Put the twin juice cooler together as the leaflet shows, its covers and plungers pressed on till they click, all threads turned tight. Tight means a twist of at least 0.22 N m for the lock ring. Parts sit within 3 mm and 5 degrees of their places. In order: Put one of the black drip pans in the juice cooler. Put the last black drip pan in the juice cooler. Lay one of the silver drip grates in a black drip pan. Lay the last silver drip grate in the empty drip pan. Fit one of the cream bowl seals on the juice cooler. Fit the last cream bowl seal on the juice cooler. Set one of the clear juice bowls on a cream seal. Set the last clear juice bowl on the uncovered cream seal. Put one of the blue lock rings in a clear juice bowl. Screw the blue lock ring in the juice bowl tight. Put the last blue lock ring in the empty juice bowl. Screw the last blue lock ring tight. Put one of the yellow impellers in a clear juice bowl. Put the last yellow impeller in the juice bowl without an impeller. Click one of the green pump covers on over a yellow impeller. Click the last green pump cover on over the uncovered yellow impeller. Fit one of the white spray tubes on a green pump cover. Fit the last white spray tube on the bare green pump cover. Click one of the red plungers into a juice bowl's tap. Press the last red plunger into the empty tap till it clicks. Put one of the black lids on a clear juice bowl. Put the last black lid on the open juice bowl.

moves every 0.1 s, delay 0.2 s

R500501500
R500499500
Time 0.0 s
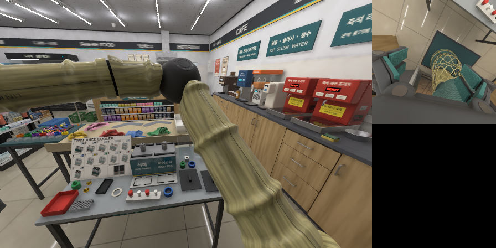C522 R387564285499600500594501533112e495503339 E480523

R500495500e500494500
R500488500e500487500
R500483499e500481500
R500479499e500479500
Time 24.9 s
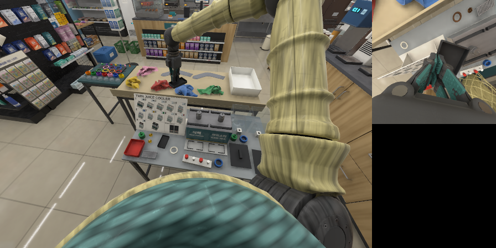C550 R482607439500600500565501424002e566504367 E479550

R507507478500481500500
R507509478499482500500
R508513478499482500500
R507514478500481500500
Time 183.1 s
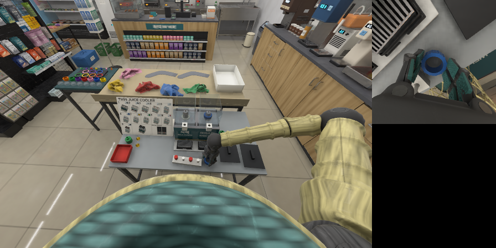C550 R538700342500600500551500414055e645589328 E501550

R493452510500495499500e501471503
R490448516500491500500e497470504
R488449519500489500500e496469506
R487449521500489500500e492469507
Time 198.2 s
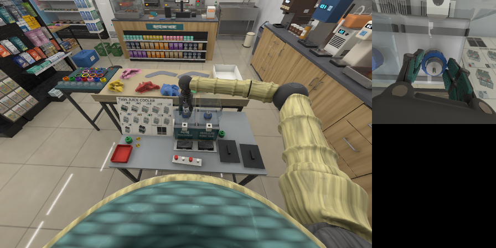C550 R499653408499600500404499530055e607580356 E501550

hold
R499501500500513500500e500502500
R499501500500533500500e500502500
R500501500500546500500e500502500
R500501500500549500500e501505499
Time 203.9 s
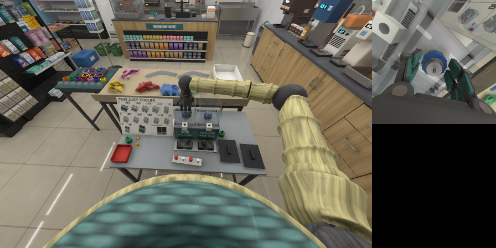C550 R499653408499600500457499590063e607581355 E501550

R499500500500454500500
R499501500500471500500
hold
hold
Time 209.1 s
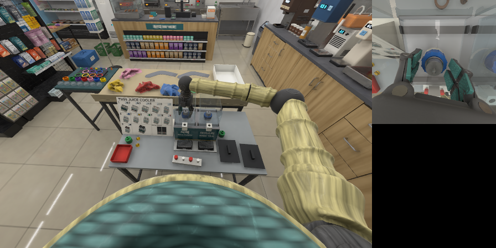C550 R499654408499600501597501474064e607586355 E501550

R500500500501450500500e499496501
R500499500501451499500e500499500
R500502499500451499500
R500501500500451500500e499495501
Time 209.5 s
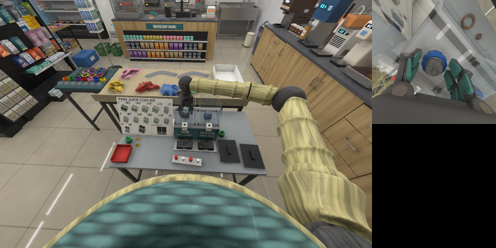C550 R499653408499600501588501548064e607584355 E501550

R500500500500451500500e500499500
R500500500501450500500
R499500500501450500500e499495501
R499501500501451500500e500500500
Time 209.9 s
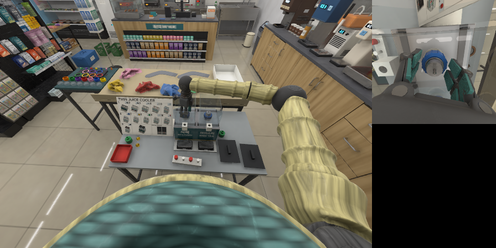C550 R499654408499600500532500595064e607583355 E501550

R500501500501451499500e500500500
R501500500501450499500
R500501500500450500500e499496501
R499500500500451500500e500499500
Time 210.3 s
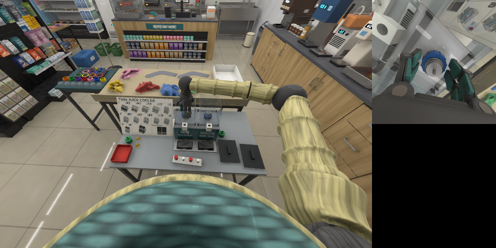C550 R499654408499600501458499591064e607582355 E501550

R499501500500453500500e500499500
R499500500500469500500
hold
R500500500
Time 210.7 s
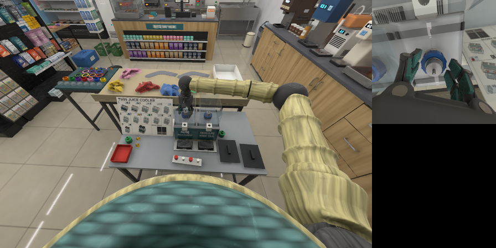C550 R499653408499600500408499539064e606580356 E501550

R500500500501500500482
hold
hold
hold
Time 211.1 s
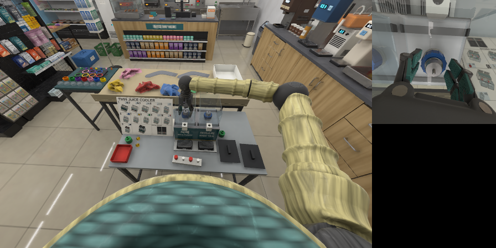C550 R499653408499600501404499529064e606579356 E501550

R500501500500503500500
R500501500499519500500e499505500
R500501500499538500500
R500501500499548500500e500503500
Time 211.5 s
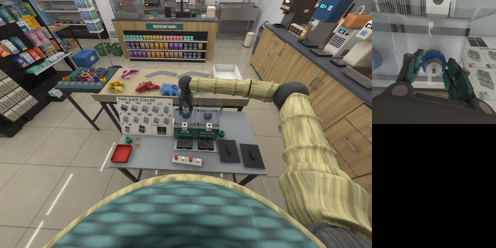C550 R499653408499600501405499531056e606579356 E501550

R500501500500550500500e500504500
R500501500499549500500e501506499
R500501499499549500500
R500501499499550500500e499504500
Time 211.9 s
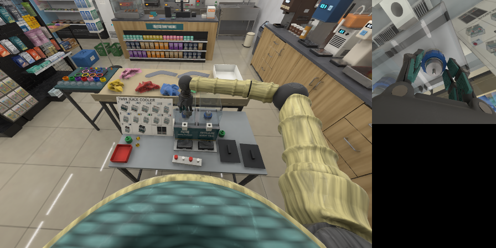C550 R499653408499600501443499582056e607580356 E501550

R500501499499550500500
R500501499499549501500e499506500
R500501499499549501500
R500501499498550501500e499506500
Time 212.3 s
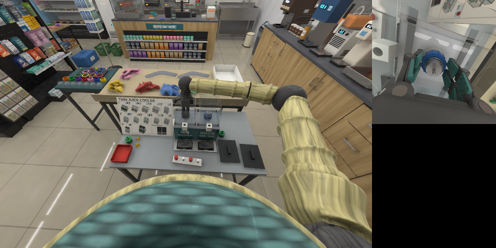C550 R499654408499600501515499599056e607582355 E501550

R499501499498550501500
R499501499499549501500e501506499
R499501499499549501500
R499501499499550502500e501507499
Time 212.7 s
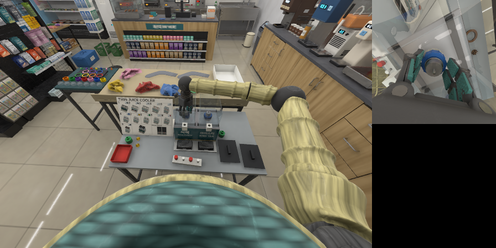C550 R499654408500600501578499562055e607583355 E501550

R499501499499550502500e503508498
R499501499499551502500e503507498
R499501499500551502500e503506498
R499501499500552502500e502509498
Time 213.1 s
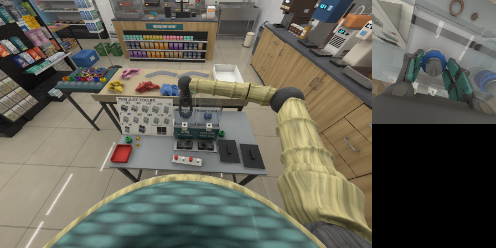C550 R499653408501600501600500492055e606585355 E501550

R499501499500552502500
R499501499500552501500e502507498
R499501499500552501500e502509498
R499501499500552501500e502508498
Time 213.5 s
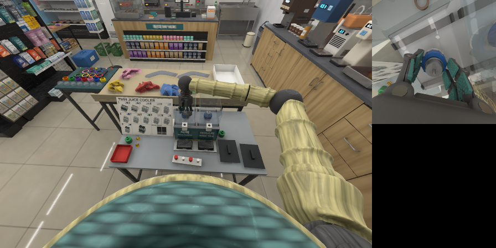C550 R499654408500600500565500424055e606587355 E501550

R499501499500547501500
R499501499500530500500e501503499
hold
hold
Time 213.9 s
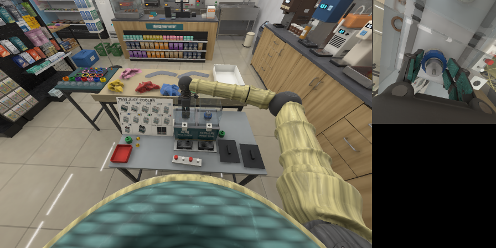C550 R499654408499600500498500400056e607589354 E501550

R499501499500506501510
R499501499500506501508
R499501499500505500500
hold
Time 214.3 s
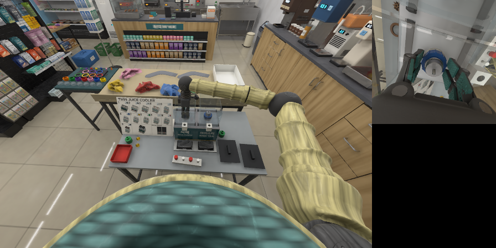C550 R499654408499600500491500400056e607590354 E501550

hold
R500498501
R500493500
R499485500
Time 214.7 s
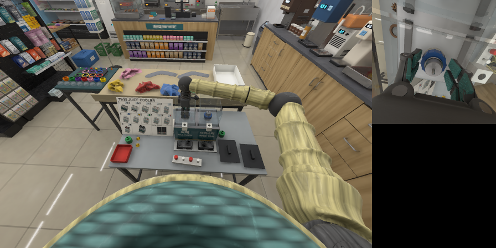C550 R499654408499600500487500401064e607590354 E501550

R499477500e501490501
R499477500e500492501
R500484500
R500492500
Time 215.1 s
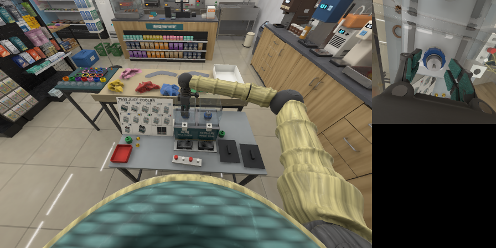C550 R498647408499600501487501401064e607587355 E501550

R500497500
hold
hold
hold
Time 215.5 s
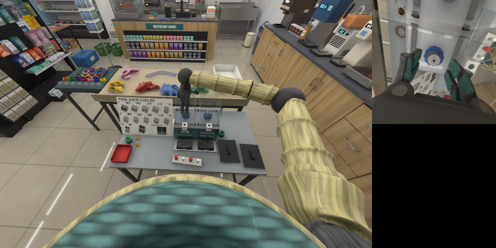C550 R498643408499600501487500401064e607585355 E501550

Re500491501
Re500478502
Re499472502
Re499468502
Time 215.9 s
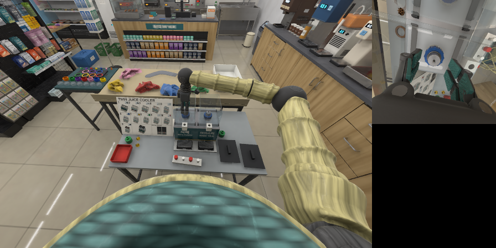C550 R498642408499600500487500401064e607583355 E501550

hold
hold
hold
hold
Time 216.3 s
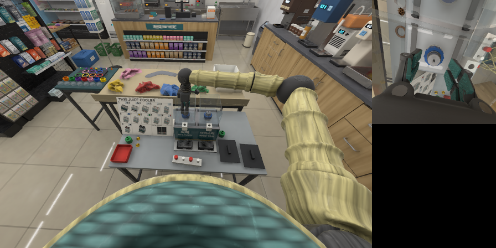C550 R498643408499600501487501401064e607572356 E501550

R500501499
hold
hold
hold
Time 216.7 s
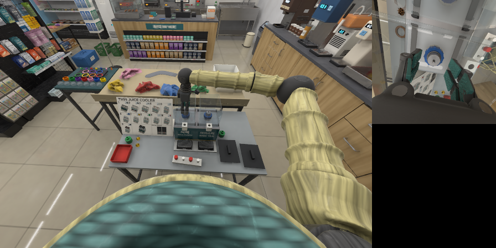C550 R499643408499600501487500401064e607572356 E501550

hold
Re489440501
Re468383499
Re465398496
hold
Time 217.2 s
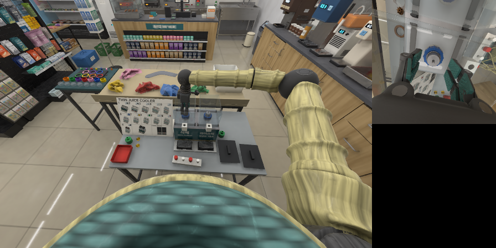C550 R498645408499600501487500401064e605567356 E501550

hold
hold
R501491501
R498479500
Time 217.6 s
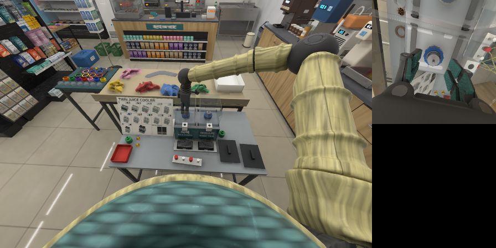C550 R499643408499600501487501401064e597539355 E501550

R494464498e501483494
R488456495e498480494
R479456493500498500500e490479496
R470462489499495500478e482481499
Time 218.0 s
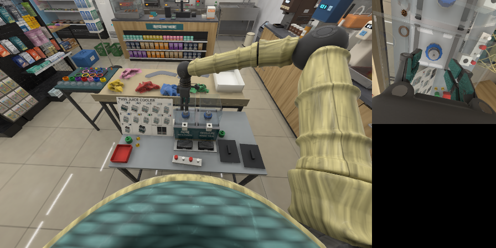C550 R497631408499600501487501401064e597534354 E501550

R461472486499493499500e475486503
R456482484500492499500e469490506
R454499483500493500500e466498508
R455514483500494500500e464505510
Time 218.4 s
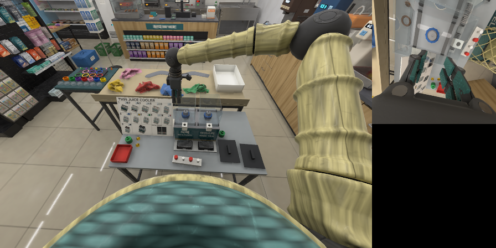C550 R483616403499600500495500400042e590526353 E501550

R458526484500494500500e465512511
R462533485500495500500e467516511
R465538486500495501500e468520511
R466539488500495501500e468521510
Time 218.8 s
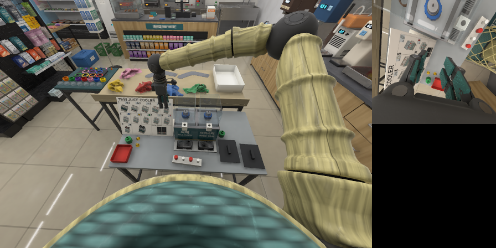C550 R464623396500600500504500400042e574527357 E501550

R467540487500495500500e467523509
R467539487500495500500e466524508
R467539487500496501500e468523506
R467539487501495501500e466525505
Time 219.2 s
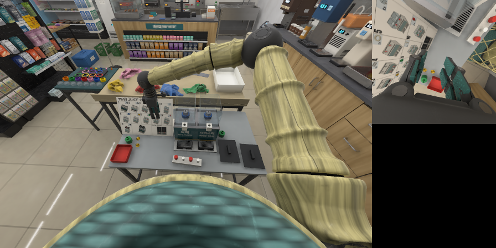C550 R449640390500600500512500401042e559537362 E501550

R467539487501495500500e465525503
R467540487500495500500e464527502
R467540487500495500500e465527500
R467539487501495501500e465529499
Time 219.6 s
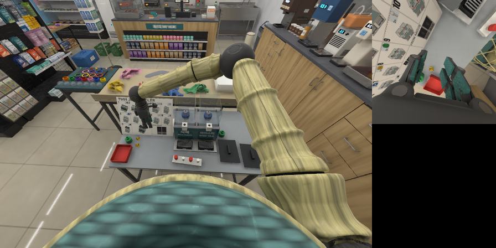C550 R434657385500600500519500402042e544548364 E501550

R467539487501495501500e464529497
R467539487500495500500e463531495
R466539487500495500500e464532493
R468538488501496501500e467530492
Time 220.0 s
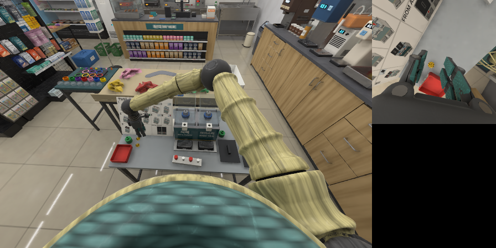C550 R420674379500600500526500403042e528560364 E501550

R475531491501497501500
R482522493501497500500
R490512496
hold
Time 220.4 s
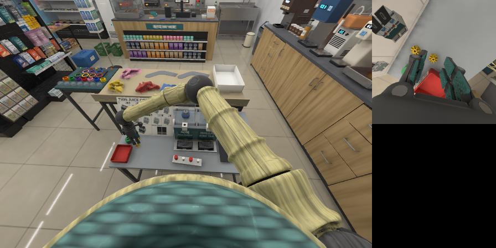C550 R407689374500600500532499405042e514574360 E501550

R500501500500500501500
hold
hold
hold
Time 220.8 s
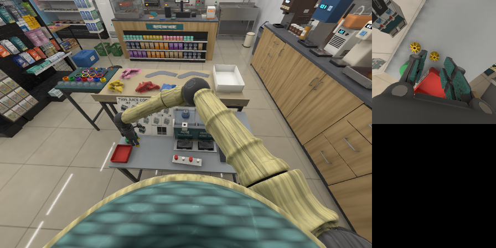C550 R406691374500600500533500406042e510576359 E501550

hold
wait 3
R501501500
hold
hold
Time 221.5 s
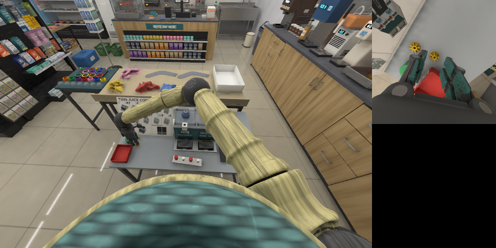C550 R406691374500600500533500406042e510576359 E501550

R500500499
hold
R500502500
R500508500e501509500
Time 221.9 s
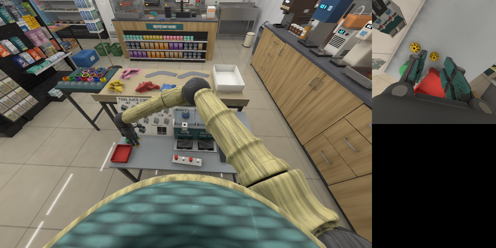C550 R406691374500600500533500406042e511576359 E501550

R500515499
R501523499
R501527500
R500523499e494516497
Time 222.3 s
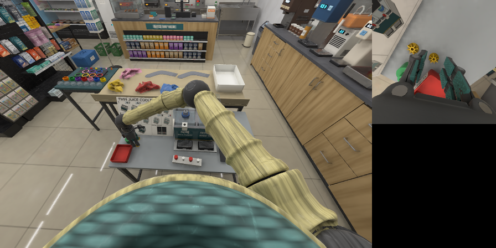C550 R406695373500600500533500406042e510579359 E501550

R500515499e497511498
R500506500e499507500
R500503500500500500500e501504500
hold
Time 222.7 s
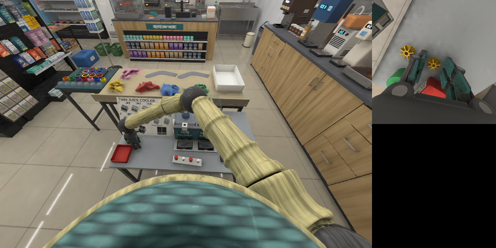C550 R406704373500600500533500405042e509585358 E501550

R500500500500500500474
hold
hold
hold
